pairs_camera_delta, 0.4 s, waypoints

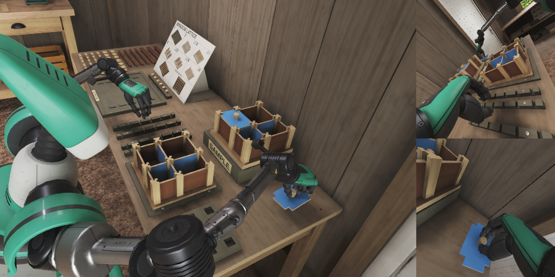R 258 159 851, 4 75 66, 87 -35 34, 13, tips 15 32 125, 24 60 126, 6 59 125, -10 42 59, -21 41 53. L -251 -92 1067, 23 86 45, -82 -8 57, 18, tips 15 -30 124, 24 -63 125, 7 -63 125, -10 -40 66, -22 -39 60. Base. Camera 703, 6 -79 -61

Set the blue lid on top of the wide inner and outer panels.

R: position x=-4 y=+0 z=-3 rotation rx=-0.1 ry=-0.2 rz=+0.2 grip=-13 thumb thumb_x=+1 thumb_y=+8 thumb_z=-2 index index_x=-1 index_y=-6 index_z=-2 middle middle_x=+0 middle_y=-3 middle_z=-1 ring ring_x=-1 ring_y=+1 ring_z=-1 little little_x=+0 little_y=+0 little_z=+0 | L: position x=+0 y=+0 z=+0 grip=-1 thumb thumb_x=+0 thumb_y=-1 thumb_z=+0 index index_x=+0 index_y=+1 index_z=+0 middle middle_x=+0 middle_y=+0 middle_z=+0 ring ring_x=+0 ring_y=+0 ring_z=+0 little little_x=+0 little_y=+0 little_z=+0 | base forward=+0 left=+0 turn_left=+0.0
